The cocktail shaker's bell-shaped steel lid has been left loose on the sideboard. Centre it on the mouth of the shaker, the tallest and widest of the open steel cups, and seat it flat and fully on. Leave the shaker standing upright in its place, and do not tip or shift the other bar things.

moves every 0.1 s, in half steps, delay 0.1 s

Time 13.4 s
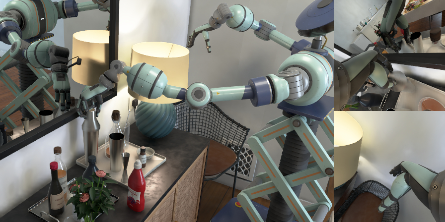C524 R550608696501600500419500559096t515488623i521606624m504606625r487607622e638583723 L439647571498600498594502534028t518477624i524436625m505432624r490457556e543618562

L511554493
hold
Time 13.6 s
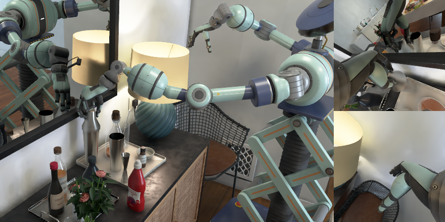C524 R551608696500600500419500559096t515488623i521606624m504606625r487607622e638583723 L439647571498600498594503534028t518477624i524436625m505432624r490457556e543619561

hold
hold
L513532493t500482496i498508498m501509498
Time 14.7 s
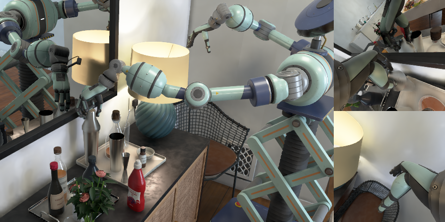C524 R550608695501600500419501559096t515488623i521606624m504606625r487607622e638583723 L439646570501600497594500534035t518480625i525432625m505428624r490457556e543617562

L520442498i499494500r500502507
L535432493t499500500m501500500r500501505
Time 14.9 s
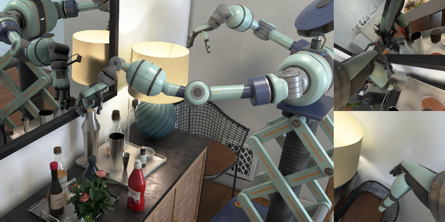C524 R549608695501600500419501559096t515488623i521606624m504606625r487607622e638583723 L439642570501600497594500534046t517485625i525425625m506422625r490459560e543616562

L551438492r500500504
L567450491t499499500
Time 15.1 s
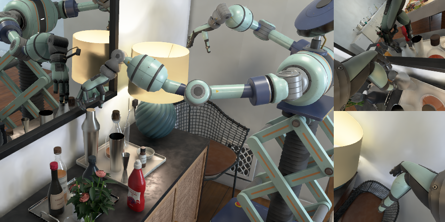C524 R550608696501600500419501559096t515488623i521606624m504606625r487607622e638583723 L442635570501600497594500534048t516485625i524423625m506421625r490460564e543615560

L577462490502500500500
L577474490e513528461
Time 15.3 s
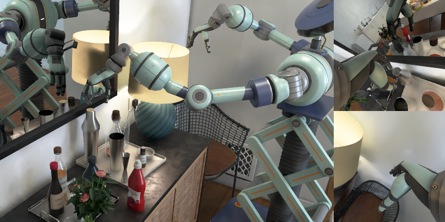C524 R550608695501600500419501559096t515488623i521606624m504606625r487607622e638583723 L446631569500600497594501534048t516485625i524422625m506422625r490460565e544618555

L567484491
L543494493
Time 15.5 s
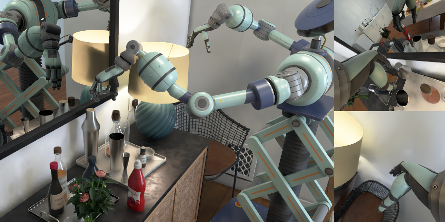C524 R549608695501600500419501559096t515488623i521606624m504606625r487607622e638583723 L454627569500600497594501534047t515484625i524422625m507422625r490460566e546623549

hold
hold
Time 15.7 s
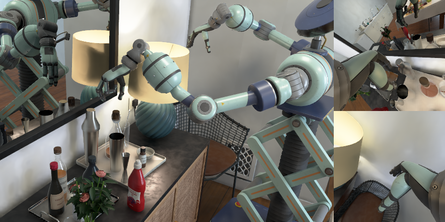C524 R550608695501600500419501559096t515488623i521606624m504606625r487607622e638583723 L461626568500600497594501534047t515484625i524422625m507422625r490460566e548624545

hold
L504500498
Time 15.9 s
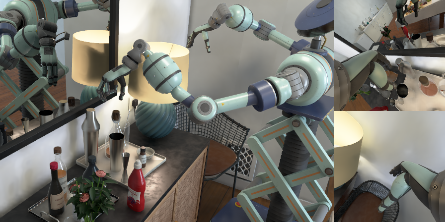C524 R549608695501600500419501559096t515488623i521606624m504606625r487607622e638583723 L461626568500600498594500534047t515484625i524422625m507422625r490460566e548624545

hold
hold
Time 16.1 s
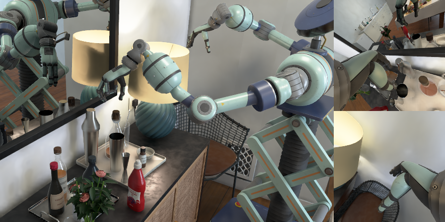C524 R549608695501600500419501559096t515488623i521606624m504606625r487607622e638583723 L461626568501600498594500534047t515484625i524422625m507422625r490460566e548624545

hold
L504500498
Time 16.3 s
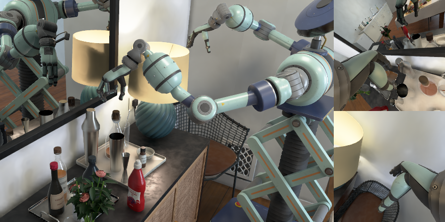C524 R550608695501600500419501559096t515488623i521606624m504606625r487607622e638583723 L461626568501600498594500534047t515484625i524422625m507422625r490460566e548624545

hold
hold
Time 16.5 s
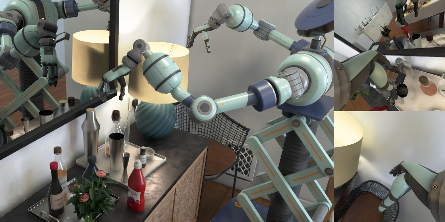C524 R549608695501600500419501559096t515488623i521606624m504606625r487607622e638583723 L461626568501600498594500534047t515484625i524422625m507422625r490460566e548624545

hold
hold
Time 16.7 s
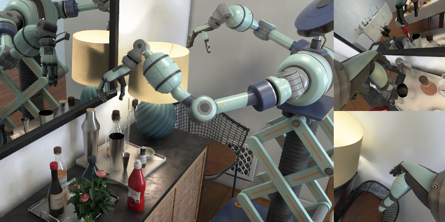C524 R550608695501600500419501559096t515488623i521606624m504606625r487607622e638583723 L461626568501600498594500534047t515484625i524422625m507422625r490460566e548624545

hold
hold
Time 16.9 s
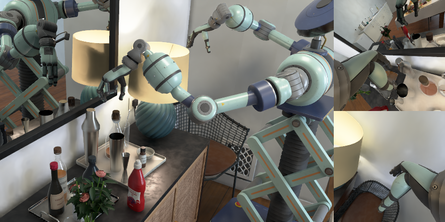C524 R550608695501600500419501559096t515488623i521606624m504606625r487607622e638583723 L461626568501600498594500534047t515484625i524422625m507422625r490460566e548624545

done
